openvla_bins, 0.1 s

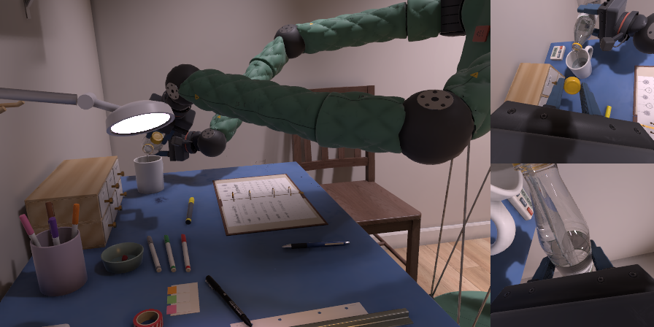R -301 -68 1303, -96 -2 28, -5 -97 -23, 58. L -223 -70 1046, -45 49 75, 88 37 30, 30. Camera 409, -4 -96 -29

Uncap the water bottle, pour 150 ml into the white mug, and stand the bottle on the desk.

128 130 129 117 129 127 112 128 128 128 128 128 128 0
